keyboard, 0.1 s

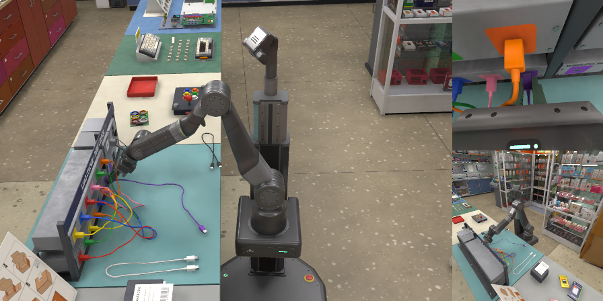R -497 1166 1615, -67 75 0, 0 0 100, 15. Base. Camera 1228, -2 54 84, 100 3 0

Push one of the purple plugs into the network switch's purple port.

> a3 f1 x15
